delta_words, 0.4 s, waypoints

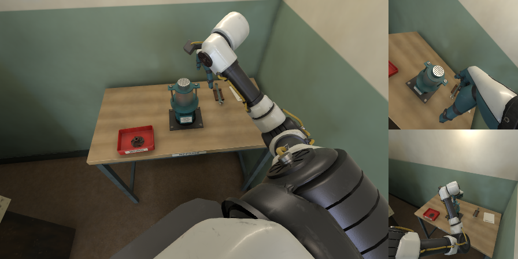R 36 413 544, 0 100 0, -37 0 93, 70, tips 15 -13 123, 15 101 125, 6 44 74, -10 40 66, -21 39 59. Base. Head -36 54. Camera 732, 0 81 59, 100 0 0

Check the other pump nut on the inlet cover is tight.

done
